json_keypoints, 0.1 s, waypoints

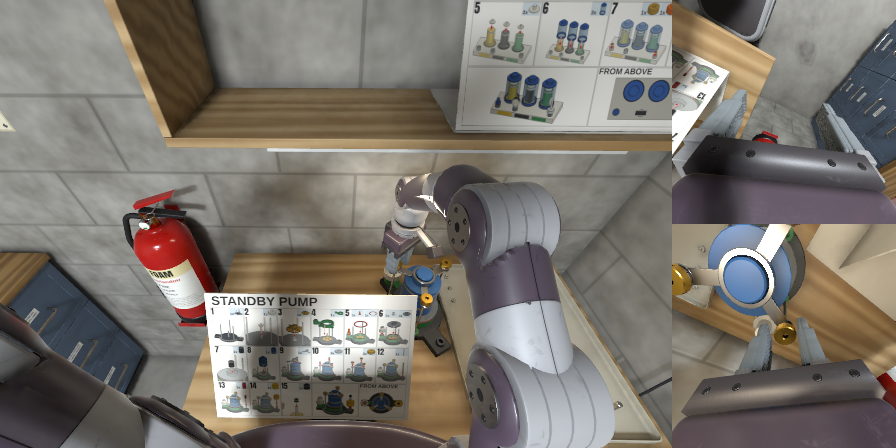R 492 -145 185, 1 1 -100, -67 74 0, 35. L 136 387 178, 0 -1 -100, -30 95 -1, 94. Base. Camera 24 2 769, 72 1 -69, 1 -100 0
{"right": {"points": [491.6, -146.2, 304.8, 510.7, -165.7, 184.7, 473.8, -124.5, 184.9]}, "left": {"points": [136.6, 388.0, 297.5, 119.5, 441.4, 177.1, 153.5, 332.6, 177.9]}, "base": [0.0, 0.0, 0.000]}

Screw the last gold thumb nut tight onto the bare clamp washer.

{"right": {"points": [491.5, -146.6, 304.5, 511.1, -166.1, 184.5, 473.8, -125.3, 184.5]}, "left": {"points": [136.6, 387.4, 297.7, 119.3, 441.2, 177.4, 153.3, 332.4, 177.9]}, "base": [-0.1, 0.1, 0.000]}
